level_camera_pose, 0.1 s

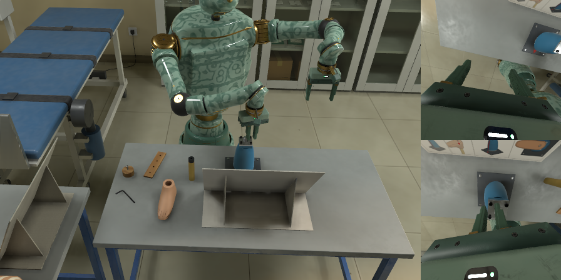R 178 938 1200, 0 100 1, -97 0 -26, 17. L 450 805 1290, 0 100 -1, -100 0 3, 85. Base. Camera 1868, 1 62 78, 100 -1 0
R545734550500600501403500474017 L612701572500600499400500503085 B500500500

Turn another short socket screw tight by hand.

R545734550500600500424500435017
